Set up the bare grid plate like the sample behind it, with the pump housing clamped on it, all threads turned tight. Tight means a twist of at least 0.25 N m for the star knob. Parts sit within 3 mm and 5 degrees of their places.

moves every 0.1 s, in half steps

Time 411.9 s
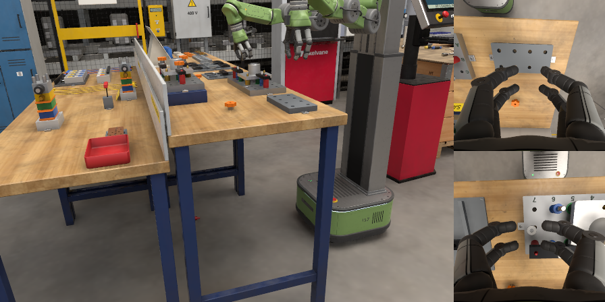C522 R521565712525597507527500404036t518474631i518526630m482526630r482474631e578512734 L562544573500600500528500404036t518526647i518474647m482474647r482526647e616508621

R504548498
R503540501
R503528501e497518499
R503518501e497508499
R502512504e497506499
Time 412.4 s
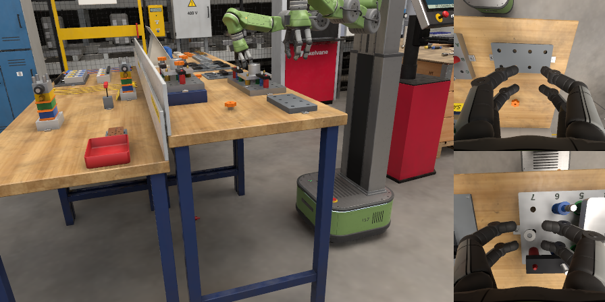C522 R521574711525597507527500404036t518474631i518526630m482526630r482474631e579519733 L562543573500600500528500404036t518526647i518474647m482474647r482526647e616508621

R502508504
hold
hold
R503500501
hold
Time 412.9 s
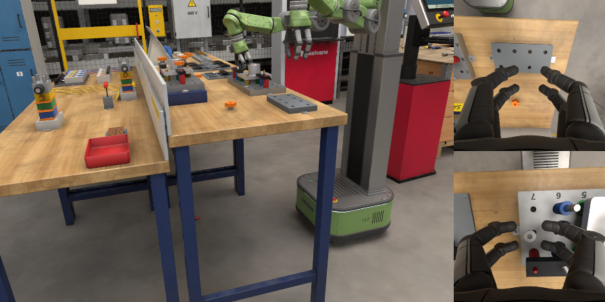C522 R522576711524597507527500404036t518474631i518526630m482526630r482474631e579520734 L562544573500600500528500404036t518526647i518474647m482474647r482526647e616508621

hold
hold
R502510504500494500500
R502520504499490498500
R501524502499492498500
R501522502500496500500
